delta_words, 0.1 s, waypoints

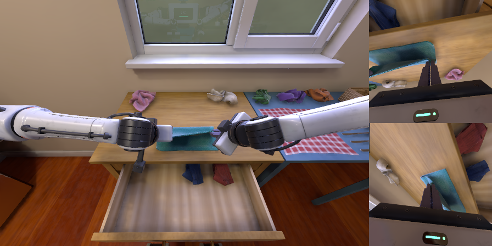R 122 400 340, -17 75 64, -63 41 -66, 3. L -101 398 338, 0 76 65, -100 0 0, 4. Base. Head 0 45. Camera 1290, 0 71 71, 100 0 0

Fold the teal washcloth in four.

R right 2 down 13 near 12 tipaway 0 close 3 L left 2 down 13 near 11 tipnear 1 ccw 1 close 4 B500500500 E500501
